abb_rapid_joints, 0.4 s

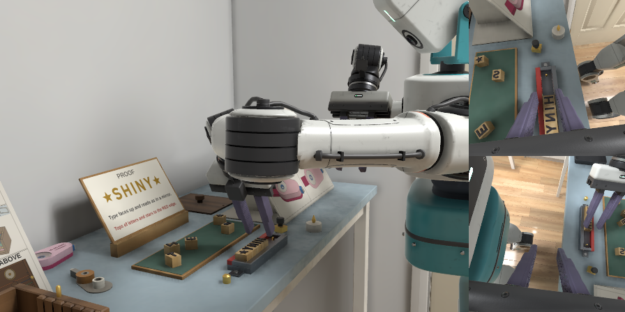R joints 79 40 -46 141 -74 90 16, 260 -48 179, 4 50 -87, 100 -8 0, 40. L joints 96 49 -97 110 -69 61 -37, 423 79 61, -3 -51 -86, -100 5 1, 36. Torso joints 297. Base. Camera 66 996 391, 40 -90 -18, -91 -40 -3
T_ROB_R: MoveAbsJ [79.3,40.4,-45.8,140.7,-73.7,90.5,16.1], vmax, fine, tool0;
T_ROB_R: g_MoveTo 39.9;
T_ROB_L: MoveAbsJ [96.0,48.7,-97.0,109.8,-68.6,61.3,-37.2], vmax, fine, tool0;
T_ROB_L: g_MoveTo 35.7;
Set_torso [297.0];
Set_base [0.0,0.0,0.0];

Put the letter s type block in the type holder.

T_ROB_R: MoveAbsJ [79.3,40.5,-45.9,140.8,-73.7,90.4,16.1], vmax, fine, tool0;
T_ROB_L: MoveAbsJ [106.4,39.6,-102.0,110.3,-77.9,61.0,2.9], vmax, fine, tool0;
